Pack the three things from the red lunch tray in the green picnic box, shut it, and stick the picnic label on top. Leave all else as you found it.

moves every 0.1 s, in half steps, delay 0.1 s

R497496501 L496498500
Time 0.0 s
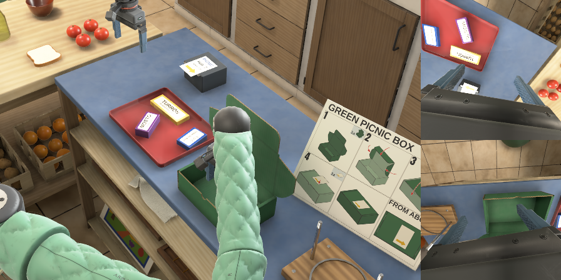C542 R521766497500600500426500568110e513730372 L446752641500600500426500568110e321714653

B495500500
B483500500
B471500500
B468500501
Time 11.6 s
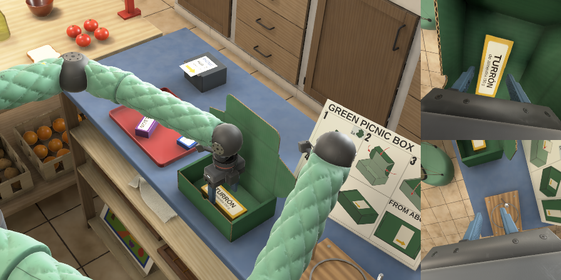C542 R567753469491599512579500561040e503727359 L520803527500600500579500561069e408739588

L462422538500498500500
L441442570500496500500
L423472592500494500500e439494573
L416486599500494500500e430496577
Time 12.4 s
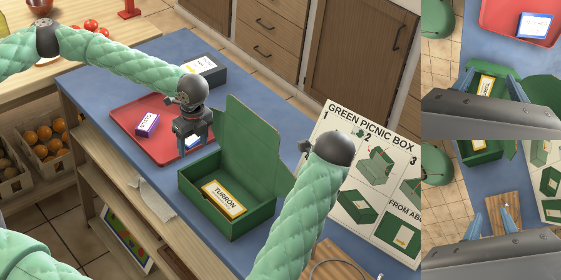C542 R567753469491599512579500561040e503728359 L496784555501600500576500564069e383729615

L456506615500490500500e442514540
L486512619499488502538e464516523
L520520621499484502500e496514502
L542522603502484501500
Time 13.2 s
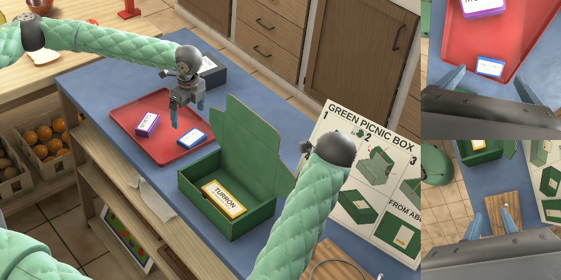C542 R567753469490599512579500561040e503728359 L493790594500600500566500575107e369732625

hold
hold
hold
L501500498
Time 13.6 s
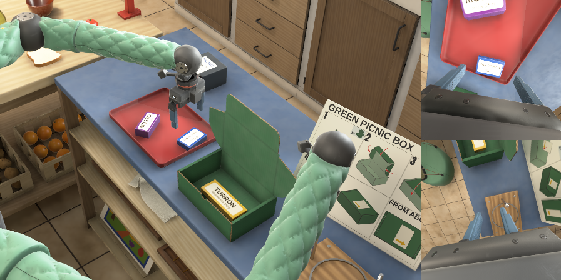C542 R566753469491599512579500561040e503728359 L493790594500600500566500575107e369732625

hold
hold
hold
L504528493
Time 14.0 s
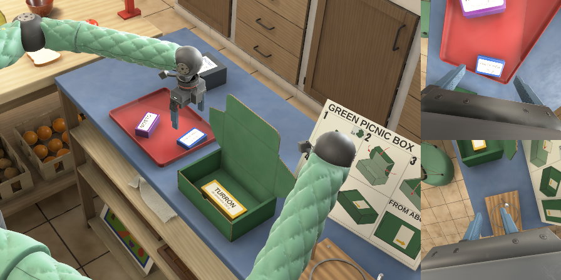C542 R567753469491599512579500561040e503728359 L493790594500600500566500575107e369732625

L512560484
L514574485
L511568490e527538478
L502558492
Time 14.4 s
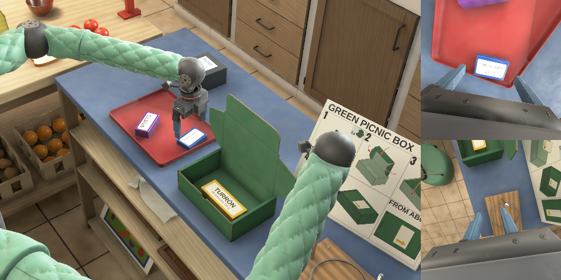C542 R567753469491599512579500561040e503728359 L496800591500600500566500575107e372738623

L498546496
L496528500
L497508501
hold
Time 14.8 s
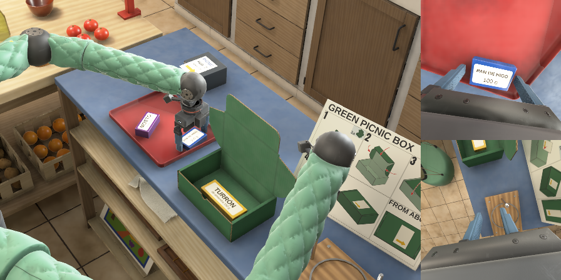C542 R566753469491599512579500561040e503727359 L496811590500600500566500575107e373743622

L497496501500500500460
L497496501500500500460
L497496501500500500460
L497496498500500500460
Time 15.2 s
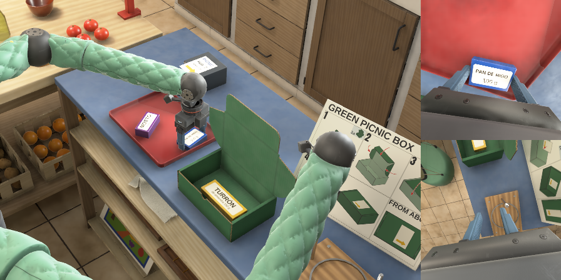C542 R567753469491599512579500561040e503727359 L496811591500600500566500575085e373743622

L497496498500500500490
L498496499500500500490
L497496501500500500490
hold
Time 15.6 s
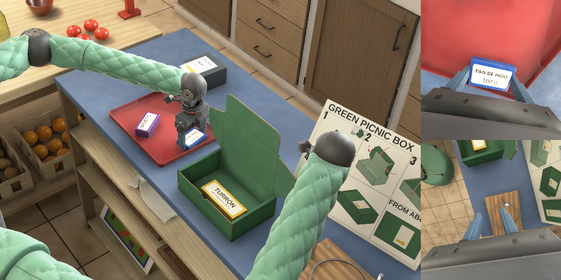C542 R567753469491599512579500561040e503727359 L497811591500600500566500575084e373743622

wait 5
L496494500
hold
hold
L497496501
hold
L497490501
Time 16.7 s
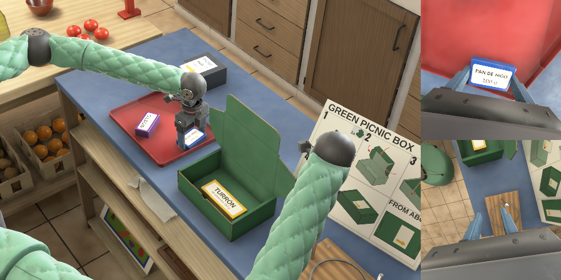C542 R567753469491599512579500561040e503727359 L496811591500600500566500575084e373743622

L496456500
L496418500e512466495
L493396496e508452498
L485400486500502500500e505456499
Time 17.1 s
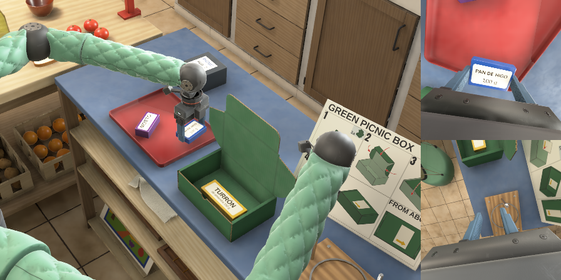C542 R567753469491599512579500561040e503727359 L496800591500600500566500575084e373739622

L460422461500508500500e493470505
Re508496514 L442446433500516500500e485482510
L448472407500520500500e506496497
L476490391499518502500e534510478
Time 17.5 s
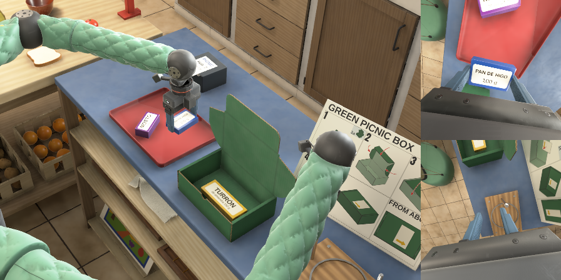C542 R566753469491599512579500561040e503726359 L487786581501600501571499570084e368730625

L522492388499512502500e568504454
L554498392e591506435
L569502401498504499500e596508427
L574498404
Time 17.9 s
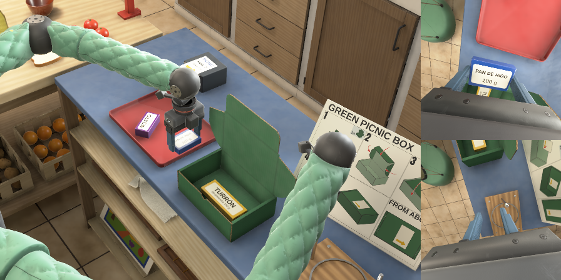C542 R567753468490599512579500561040e503727359 L494786558499600500576500564084e379730618

L572496408501502498500
L572496408501502498500
L575496407501504498500e591502400
Re509510512 L576498406e588504394
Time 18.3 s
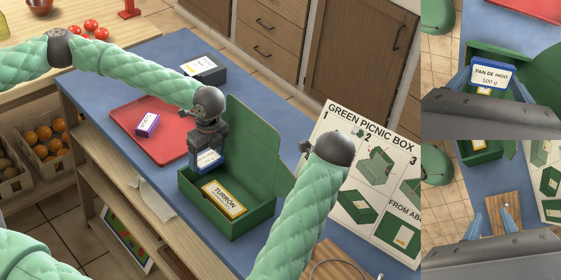C542 R566753469491599512579500561040e503727359 L510786538499600500578500563084e397731602

L576498406499502497500e583504389
Re507498511 L570498411499504497500
L542496448
L511494481
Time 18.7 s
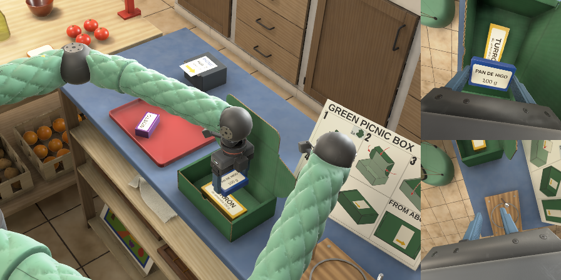C542 R567753468490599512579500561040e503728359 L526786519500600500580500561084e412729582

hold
L495496504
hold
hold
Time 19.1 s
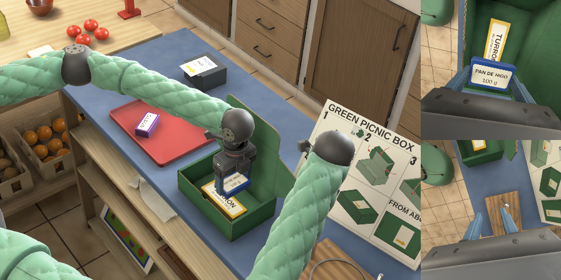C542 R566753469491599512579500561040e503728359 L526786518501600500579500561084e414729580

L499498497
L498498499
hold
hold
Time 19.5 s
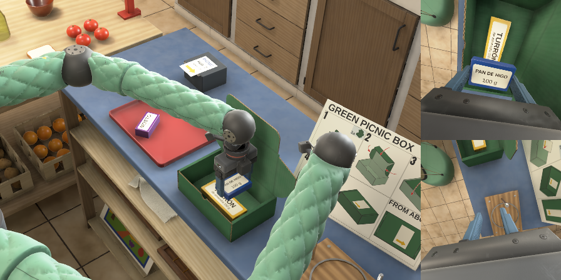C542 R567753468491599512579500561040e503728359 L527786518500600500580500561084e414729579

hold
hold
L499532497
L501564498
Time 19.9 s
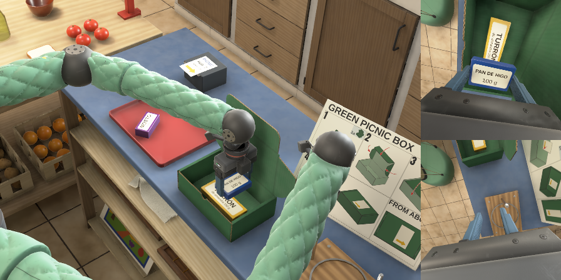C542 R567753469491599512579500561040e503728359 L527787518501600500579500561084e414729579

L500576500
L498566499
L497552498500500500500
L497540498500500500515
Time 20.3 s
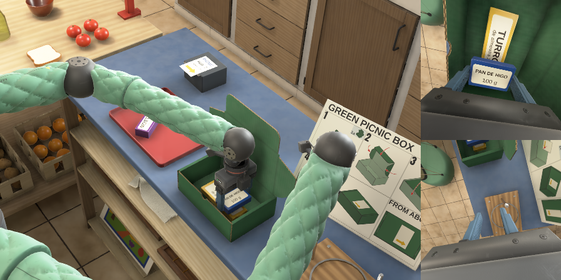C542 R567753469491599512579500561040e503728359 L527803518500600500579500561084e414738578

L496520500
hold
L497496501
hold
hold
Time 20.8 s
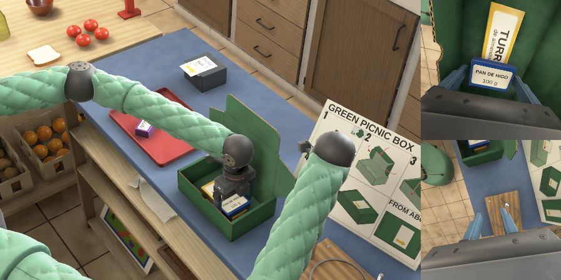C542 R566753469491599512579500561040e503728359 L527807518500600500579500561099e414742577

hold
hold
hold
L495494501
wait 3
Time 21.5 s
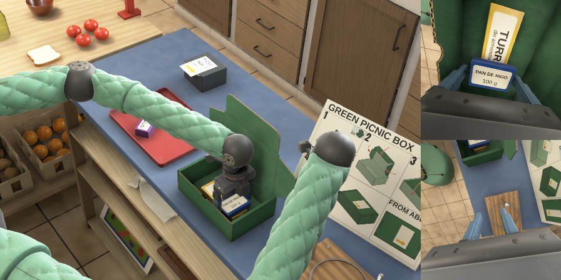C542 R567753469491599512579500561040e503728359 L527807518500600500579500561099e414742578

L497456498e513484482
L493414500e507458492
L481394512500504500500e502450504
L467410532500508500495e490464522
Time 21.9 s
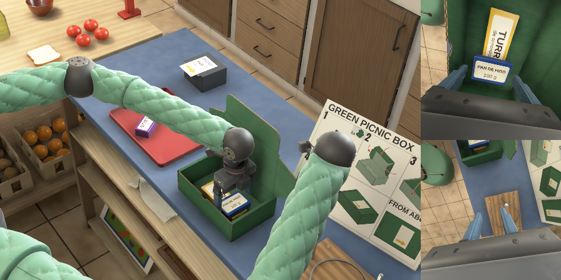C542 R567753469491599512579500561040e503728359 L527799518500600500579500561099e414736579

L451442564500518500500e469482549
L433478591500528500496e451500571
L424494606499534502500e438504582
Re506504510 L422498605499534502497
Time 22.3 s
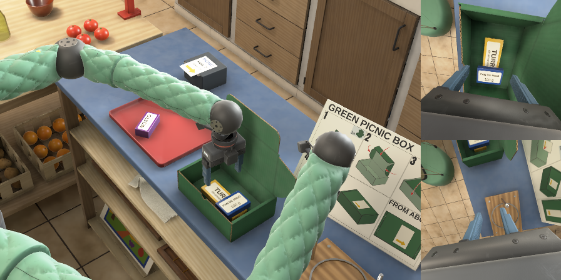C542 R566753469491599512579500561040e503728360 L517786530501600500586499550091e405730592

L424500602500532500500
L423500603500532500496
L421504604499532502500
L422500605499532502496
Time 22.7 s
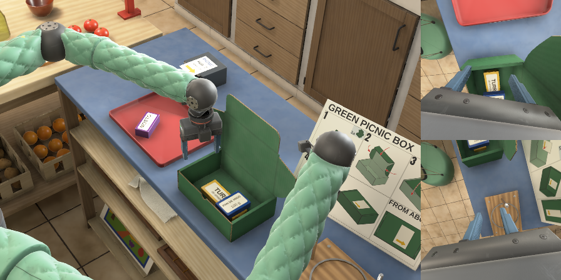C542 R566753469491599512579500561040e503728359 L502787552501600500596499528084e388730611

L424500606500532500500e426506556
L425502604502532501497e427502550
L422500605502532501500e421504549
L423500601500532500497e421504544
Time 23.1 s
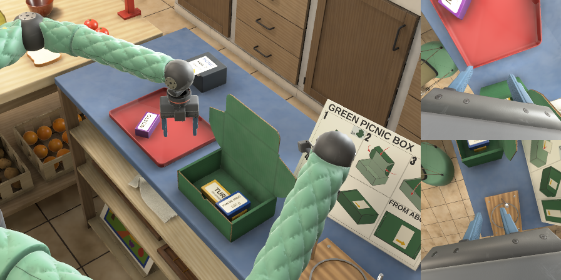C542 R567753469491599512579500561040e503728359 L486788576500600500600500504077e368731626

L423498603500532500500
L423502603499530502496
L425500604500530500500
L430502596500530500500e429502526
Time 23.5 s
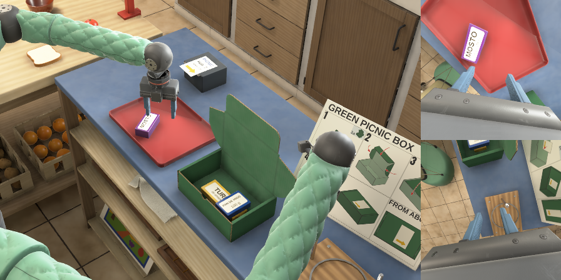C542 R566753469491599512579500561040e503728359 L470788598500600500598500480070e348731636

Re506496513 L455500562500520500500e462500513
L483496520
L498496499502500501500
hold
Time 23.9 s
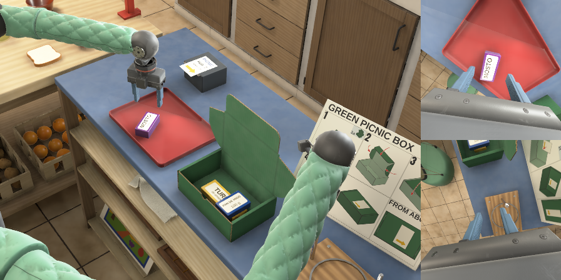C542 R566752469491599512579500561040e503727359 L461788611501600499594499466070e337731640

L497502498
L492528490
L488558481
L487572479
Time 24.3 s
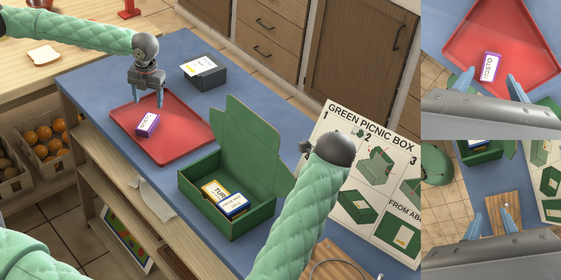C542 R567753469491599512579500561040e503728359 L460791610500600500594500467070e336732640

L490568485500502500500
L495558493e513530494
L498548496
L497528498
